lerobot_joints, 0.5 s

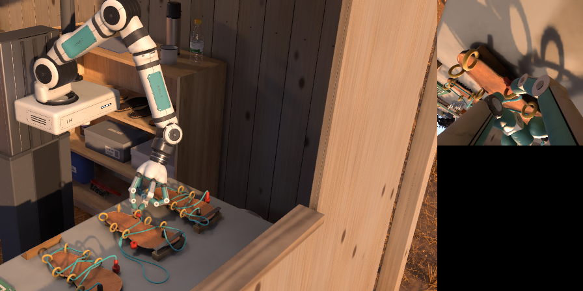R joints -7 43 116 -57 43 66, 504 -93 57, -2 -58 -81, 99 -13 7, 37, tips 0 25 107, 15 -5 147, 16 22 108, -16 22 108, -15 -5 147. Torso joints 766. Base. Camera 1419 -1240 975, -44 79 -43, 85 51 7
{"j1.pos": -6.6, "j2.pos": 42.8, "j3.pos": 116.0, "j4.pos": -57.0, "j5.pos": 43.4, "j6.pos": 65.7, "grip.pos": 23, "thumb_x.pos": 0.0, "thumb_y.pos": 25.2, "thumb_z.pos": 106.5, "index_x.pos": 14.8, "index_y.pos": -5.0, "index_z.pos": 146.6, "middle_x.pos": 15.8, "middle_y.pos": 22.2, "middle_z.pos": 108.3, "ring_x.pos": -16.1, "ring_y.pos": 21.5, "ring_z.pos": 108.0, "little_x.pos": -15.5, "little_y.pos": -4.6, "little_z.pos": 147.2, "t1.pos": 765.8, "forward.pos": 0.0, "left.pos": 0.0, "turn_left.pos": 0.0}

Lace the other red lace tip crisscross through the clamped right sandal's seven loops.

{"j1.pos": -5.7, "j2.pos": 45.3, "j3.pos": 116.2, "j4.pos": -60.5, "j5.pos": 42.5, "j6.pos": 70.7, "grip.pos": 23, "thumb_x.pos": 0.0, "thumb_y.pos": 25.3, "thumb_z.pos": 106.8, "index_x.pos": 14.7, "index_y.pos": -5.1, "index_z.pos": 146.7, "middle_x.pos": 16.2, "middle_y.pos": 21.4, "middle_z.pos": 108.3, "ring_x.pos": -16.0, "ring_y.pos": 21.5, "ring_z.pos": 107.8, "little_x.pos": -15.6, "little_y.pos": -4.7, "little_z.pos": 147.2, "t1.pos": 765.8, "forward.pos": 0.0, "left.pos": 0.0, "turn_left.pos": 0.0}
